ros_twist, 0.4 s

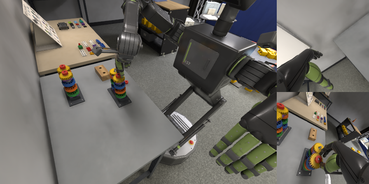R 453 -140 180, 0 -1 -100, -32 -95 1, 20, tips 10 32 123, 24 66 126, 6 67 125, -10 41 63, -21 39 57. L 416 326 309, 0 0 -100, -100 0 0, 96, tips 15 12 123, 21 -106 124, 4 -106 125, -13 -107 122, -28 -104 102. Base. Camera 669 310 565, -42 -57 -71, -84 53 7

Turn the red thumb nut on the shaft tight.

right_twist: {linear: {x: 0.005, y: -0.001, z: 0.000}, angular: {x: 0.00, y: -0.01, z: 2.06}}
right_gripper: {position: 0.031}
right_thumb: {thumb_x: -0.002, thumb_y: 0.004, thumb_z: 0.001}
right_index: {index_x: -0.001, index_y: -0.002, index_z: -0.001}
right_middle: {middle_x: 0.000, middle_y: 0.000, middle_z: 0.000}
right_ring: {ring_x: 0.000, ring_y: 0.001, ring_z: 0.008}
right_little: {little_x: 0.000, little_y: 0.000, little_z: 0.000}
left_twist: {linear: {x: 0.001, y: 0.000, z: 0.000}, angular: {x: 0.00, y: 0.00, z: 0.00}}
left_gripper: {position: 0.096}
left_thumb: {thumb_x: 0.000, thumb_y: 0.000, thumb_z: 0.000}
left_index: {index_x: 0.000, index_y: 0.000, index_z: 0.000}
left_middle: {middle_x: 0.000, middle_y: 0.000, middle_z: 0.000}
left_ring: {ring_x: 0.000, ring_y: 0.000, ring_z: 0.000}
left_little: {little_x: 0.000, little_y: 0.000, little_z: 0.000}
cmd_vel: {linear: {x: 0.001, y: 0.000}, angular: {z: 0.001}}
